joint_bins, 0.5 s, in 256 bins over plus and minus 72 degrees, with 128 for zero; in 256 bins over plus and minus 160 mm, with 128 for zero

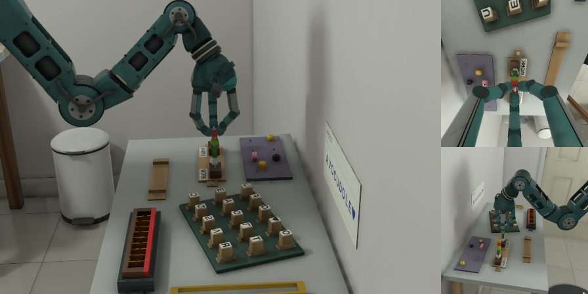R joints -15 25 109 -21 -100 -152, 518 83 113, -2 5 -100, -92 39 4, 10, tips 0 -12 152, 13 7 152, -12 7 152. Torso joints 631. Base. Camera 595 -1143 601, -5 92 -40, 100 4 -3

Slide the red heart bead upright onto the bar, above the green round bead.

128 128 128 128 128 128 24 128 120 131 135 133 131 122 132 131 128 128 128 128
